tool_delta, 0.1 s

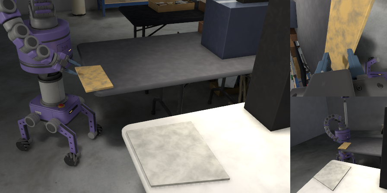R -372 706 1437, 72 59 37, -34 76 -55, 40. Base. Camera 780, 1 52 85, 100 -2 0

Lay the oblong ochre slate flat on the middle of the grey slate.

R495511498516505509500 B500500500
